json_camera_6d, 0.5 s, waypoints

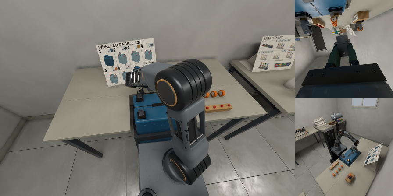R 88 -91 629, 88 1 48, -32 -74 59, 24. Base. Head -5 52. Camera 609, 0 -62 -79
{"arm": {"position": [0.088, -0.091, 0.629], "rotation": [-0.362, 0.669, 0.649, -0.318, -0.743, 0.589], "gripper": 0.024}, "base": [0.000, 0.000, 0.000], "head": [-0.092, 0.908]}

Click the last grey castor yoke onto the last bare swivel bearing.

{"arm": {"position": [0.153, -0.072, 0.658], "rotation": [-0.380, 0.613, 0.693, -0.130, -0.777, 0.616], "gripper": 0.000}, "base": [0.000, 0.000, 0.000], "head": [-0.094, 0.908]}
